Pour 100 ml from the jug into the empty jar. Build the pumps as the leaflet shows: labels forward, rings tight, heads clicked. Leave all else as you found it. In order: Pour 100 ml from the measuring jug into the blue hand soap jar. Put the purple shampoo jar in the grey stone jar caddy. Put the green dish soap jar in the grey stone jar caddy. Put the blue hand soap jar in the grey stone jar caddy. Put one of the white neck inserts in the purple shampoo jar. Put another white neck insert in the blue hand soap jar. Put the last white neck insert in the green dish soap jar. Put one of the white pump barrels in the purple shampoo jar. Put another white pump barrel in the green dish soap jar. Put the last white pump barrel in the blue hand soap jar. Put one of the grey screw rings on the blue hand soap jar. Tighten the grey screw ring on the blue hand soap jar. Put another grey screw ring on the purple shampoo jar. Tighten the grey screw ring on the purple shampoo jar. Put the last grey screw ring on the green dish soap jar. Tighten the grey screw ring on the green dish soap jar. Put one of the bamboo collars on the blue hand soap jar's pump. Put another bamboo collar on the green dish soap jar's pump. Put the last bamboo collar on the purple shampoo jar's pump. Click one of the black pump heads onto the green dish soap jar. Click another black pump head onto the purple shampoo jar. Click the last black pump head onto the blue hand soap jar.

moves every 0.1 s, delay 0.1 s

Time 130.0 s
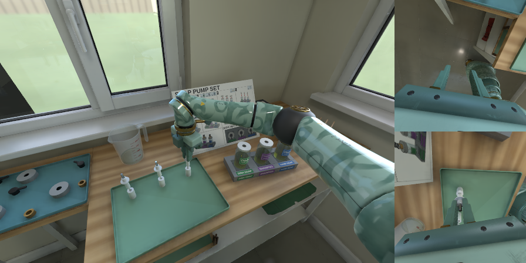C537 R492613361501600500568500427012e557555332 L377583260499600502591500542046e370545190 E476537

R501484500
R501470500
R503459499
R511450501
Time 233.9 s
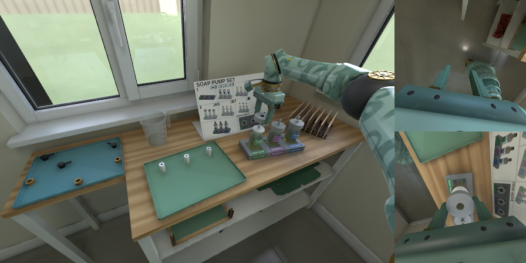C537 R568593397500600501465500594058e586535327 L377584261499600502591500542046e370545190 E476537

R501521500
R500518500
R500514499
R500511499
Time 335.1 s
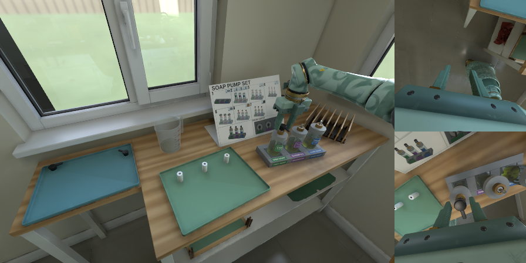C537 R586597387500600502598500518042e605539317 L377583261499600502591500542046e370545190 E476537

hold
hold
hold
hold
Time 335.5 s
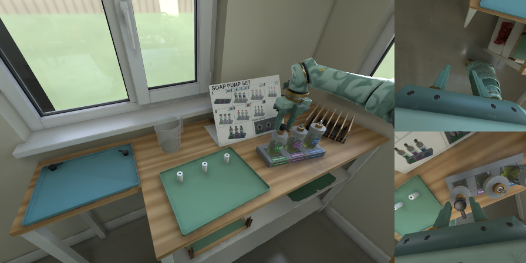C537 R586597387500600502598500518042e605539317 L377583261499600502591500542046e370545190 E476537

hold
R500500500
hold
hold
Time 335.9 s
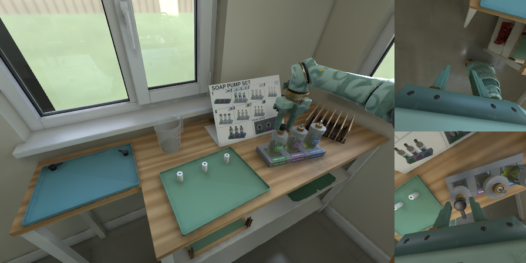C537 R587597387500600502598500518042e605539317 L377583261499600502591500542046e370545190 E476537

hold
hold
hold
hold
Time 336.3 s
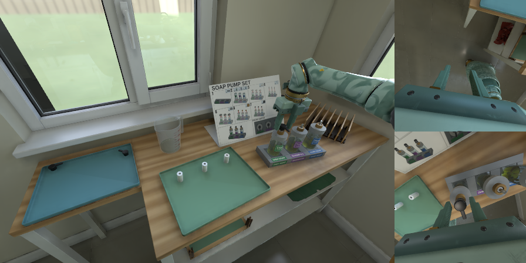C537 R586597387500600502598500518042e605539317 L377583261499600502591500542046e370545190 E476537

hold
R500494500500499500500
R499487500500498500500
R496480501500493500500
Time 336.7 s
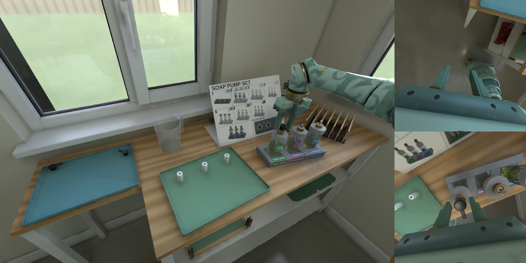C537 R586596387500600502598500519042e605539317 L377583261499600502591500542046e370545190 E476537

R491477503500489500500
R483485506500486500500
R475496508499486499500
R473505509499485499500
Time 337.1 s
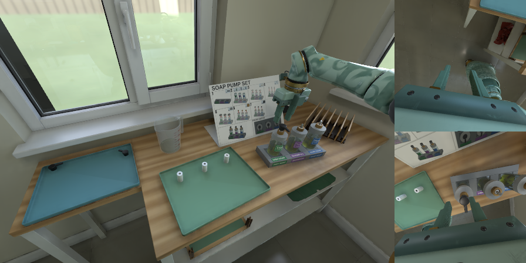C537 R582588389499600502594500533042e602536319 L377583261499600502591500542046e370545190 E476537

R475510509500486500500
R484513505500490500500
R493512502500494500500
R498507500
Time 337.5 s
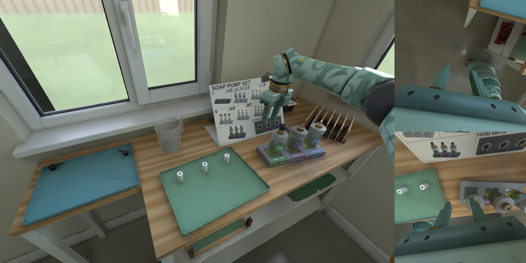C537 R572592392500600501586500550042e595536323 L377584261499600502591500542046e370545190 E476537

hold
hold
hold
hold
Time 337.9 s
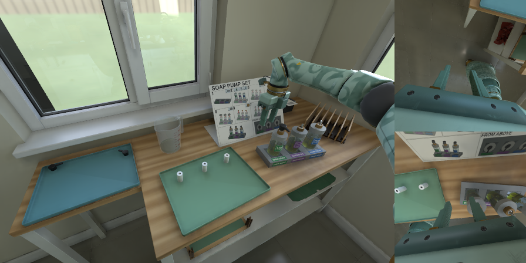C537 R572594392500600501585500552042e594537324 L377583261499600502591500542046e370545190 E476537

hold
B500501501
B503504508
B507511521
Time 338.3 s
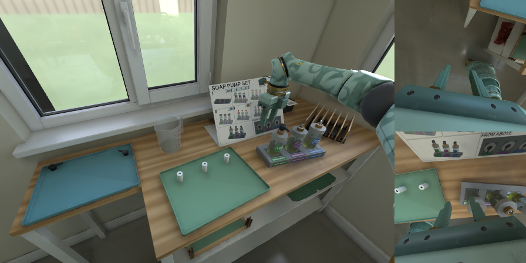C537 R572594392500600501585500552042e594537324 L377583261499600502591500542046e370545190 E476537

B512520535
B516527547
B518533557
B520537565
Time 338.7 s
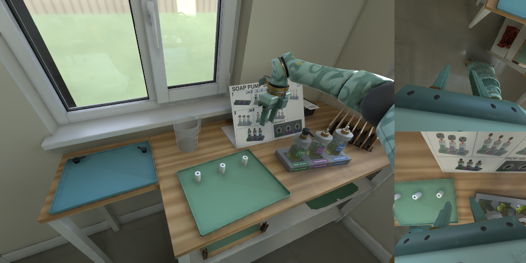C537 R571594392499600501585500552042e589537326 L377583260499600501591500543046e368545187 E476537

B522539570
B522540571
B522540570
B520537566
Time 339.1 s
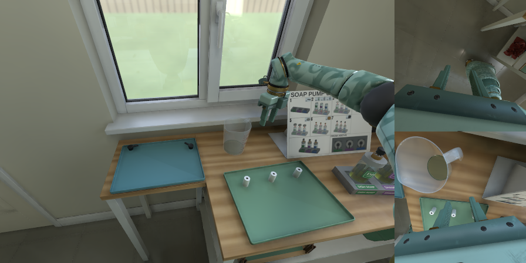C537 R572594392500600500585500552042e594537323 L377584260499600502591500542046e370545189 E476537

B518533558
B515527548
B512521537
B508513524
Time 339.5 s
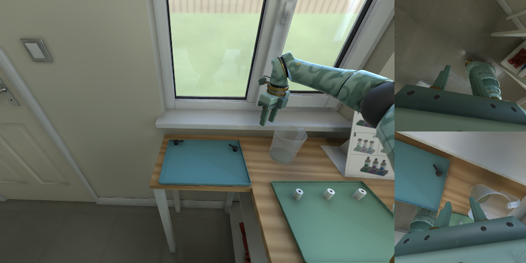C537 R572594392500600500585500552042e595537324 L377584261500600502591500542046e371545190 E476537

B504505510
hold
hold
hold
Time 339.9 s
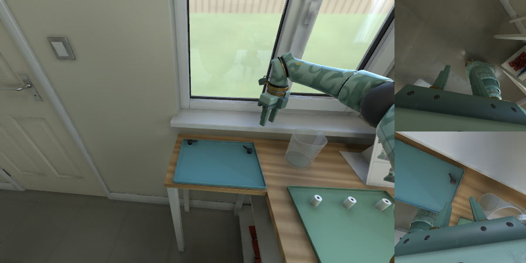C537 R572594392500600501585499552042e595537324 L377584261500600502591500542046e371545190 E476537

hold
hold
R501500500
hold
